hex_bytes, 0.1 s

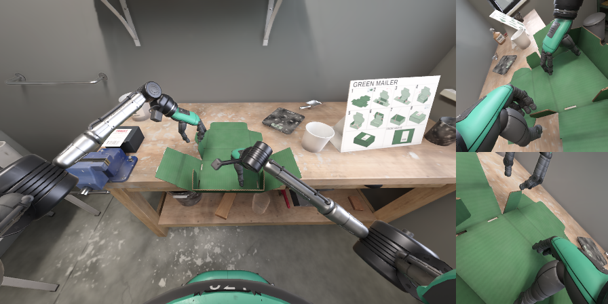R 37 475 361, 0 100 2, -21 -2 98, 96, tips 15 -12 123, 21 105 124, 4 106 125, -13 107 122, -28 104 102. L -138 402 464, -1 100 -1, -97 -2 -26, 30, tips 15 -24 124, 21 -70 125, 4 -70 125, -12 -70 122, -28 -72 109. Base. Head 0 43. Camera 503, 0 72 70, 100 0 0

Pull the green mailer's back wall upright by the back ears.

84980C7FD80E80380C00080080080080080080080080080080080080080080080079F7D181680F7FE8EDAF8800800800800800800800800800800800800800800800800800800800800
